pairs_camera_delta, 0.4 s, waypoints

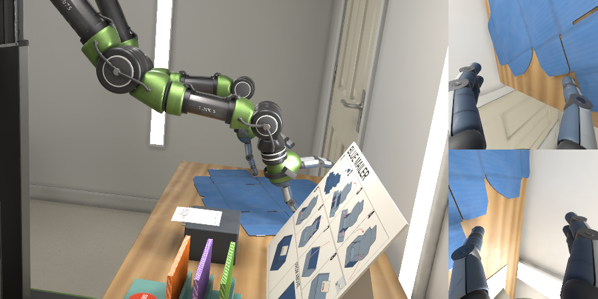R 229 101 1226, 77 49 41, 57 -82 -8, 126, tips 0 -76 145, 12 75 146, -12 75 146. L 149 26 1555, 62 78 -6, -69 59 42, 126, tips 0 76 145, 12 -75 146, -12 -75 146. Base. Camera 503, 9 -96 -27

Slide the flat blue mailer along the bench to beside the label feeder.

R: position x=-14 y=+15 z=+4 rotation rx=-0.1 ry=+0.5 rz=+0.1 thumb thumb_x=+0 thumb_y=+0 thumb_z=+0 index index_x=+0 index_y=+0 index_z=+0 middle middle_x=+0 middle_y=+0 middle_z=+0 | L: position x=-6 y=+1 z=-2 rotation rx=+0.0 ry=+0.5 rz=+0.2 thumb thumb_x=+0 thumb_y=+0 thumb_z=+0 index index_x=+0 index_y=+0 index_z=+0 middle middle_x=+0 middle_y=+0 middle_z=+0 | base forward=+0 left=+0 turn_left=+0.0
